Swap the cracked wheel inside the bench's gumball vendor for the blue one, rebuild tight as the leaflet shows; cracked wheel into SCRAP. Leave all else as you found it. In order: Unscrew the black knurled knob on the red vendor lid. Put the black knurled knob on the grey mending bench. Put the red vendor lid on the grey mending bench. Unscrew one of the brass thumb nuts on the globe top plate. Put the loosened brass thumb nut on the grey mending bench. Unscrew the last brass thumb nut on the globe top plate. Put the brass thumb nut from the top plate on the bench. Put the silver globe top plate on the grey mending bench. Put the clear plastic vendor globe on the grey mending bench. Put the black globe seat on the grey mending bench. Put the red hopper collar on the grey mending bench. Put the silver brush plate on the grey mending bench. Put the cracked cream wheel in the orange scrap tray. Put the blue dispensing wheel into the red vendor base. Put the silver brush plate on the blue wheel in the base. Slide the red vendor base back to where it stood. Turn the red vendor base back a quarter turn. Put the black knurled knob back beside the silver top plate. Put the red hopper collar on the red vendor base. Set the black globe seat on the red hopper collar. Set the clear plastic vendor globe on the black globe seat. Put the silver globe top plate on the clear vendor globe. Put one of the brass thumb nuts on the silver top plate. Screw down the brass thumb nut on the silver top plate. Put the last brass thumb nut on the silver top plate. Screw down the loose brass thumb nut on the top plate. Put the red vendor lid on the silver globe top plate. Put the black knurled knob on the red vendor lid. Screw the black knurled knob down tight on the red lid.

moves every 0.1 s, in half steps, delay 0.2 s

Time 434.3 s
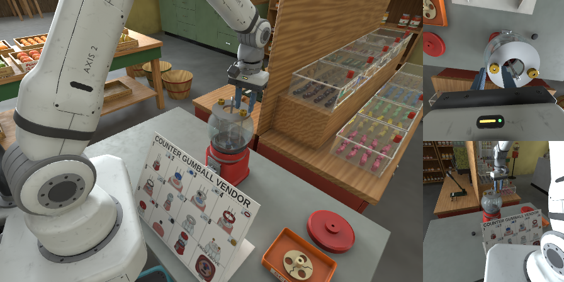C539 R525593416500600500415500553036e467487362

R530500422500456500500
R538506409500446500521
R548516412500440500500
R556532421499438498500
R565550437499438498500
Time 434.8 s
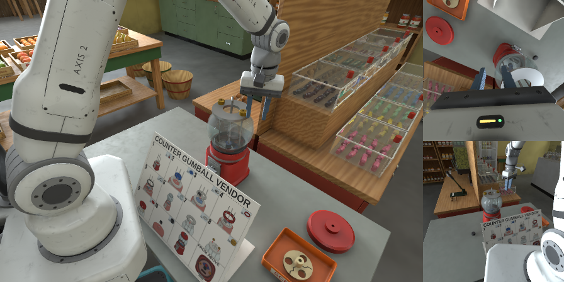C539 R533592397500600501402500518036e468484353

R569560449499440498500
R570566456500442500500
R571568460500442500500
R571570463500442497500
R571570463500442497500
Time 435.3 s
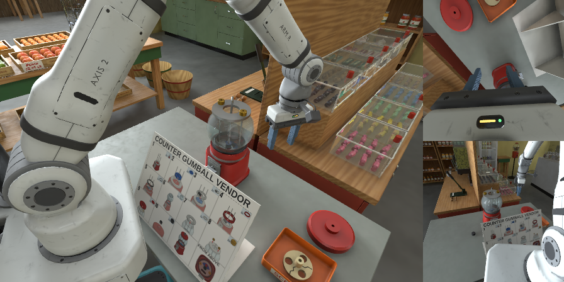C539 R550607382499600500407499462057e482491350

R568568463499444498500
R570568462499444498500
R571568463502442499500
R571568463502442499500
R570570462499442498500
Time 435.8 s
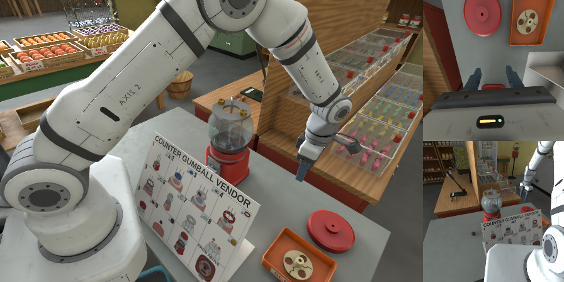C539 R570625372500600500440500420057e500507349

R570570462499444498500
R570568464500444497500
R570566464502444499500
R561560469500450500500
R550550473499458498500
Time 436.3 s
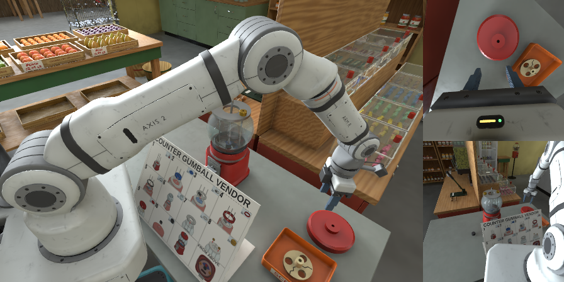C539 R589644362500600500489500401057e515528345

R534534481500470497500
R521520487500482497500
R510508497
R503502500
R498498501500500500500
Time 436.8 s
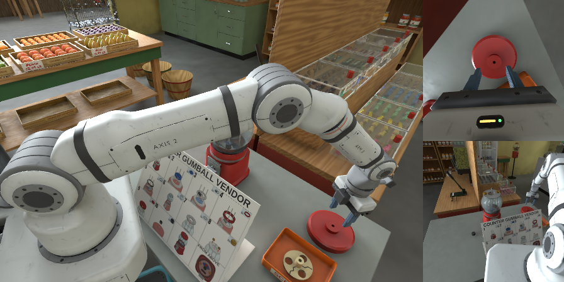C539 R599654356500600500518500402057e523545342

hold
R500500500
hold
hold
hold
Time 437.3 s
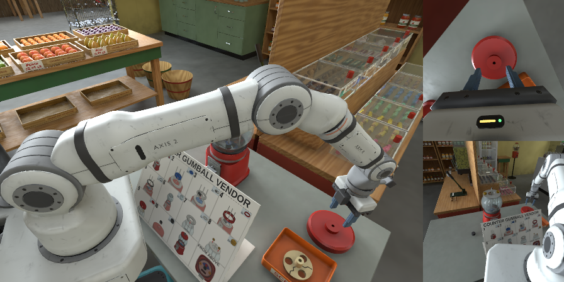C539 R599655356500600500518500402057e523546342

R500508500
R499520498
R497538497
R497550497
R499550498
R502540499
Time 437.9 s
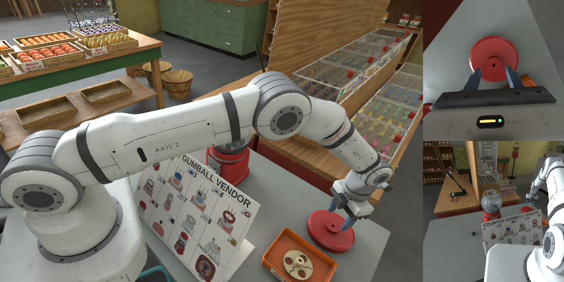C539 R599660356500600500518500402057e524549342

R499530498
R499522498
R500512500
hold
hold
